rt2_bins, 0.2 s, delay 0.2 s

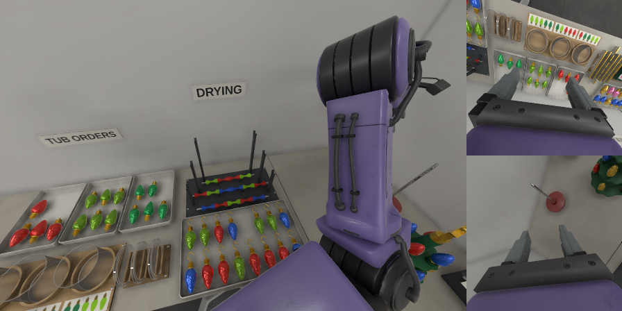R 259 -709 416, -35 -45 -82, -25 89 -38, 58. L 475 401 425, 0 0 -100, 21 98 -1, 94. Base. Head -28 46. Camera 121 -38 708, 61 -33 -72, -47 -88 0

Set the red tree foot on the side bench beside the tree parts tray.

0 106 110 101 132 159 146 98 128 128 128 128 128 128 0 128 128 128 128 128
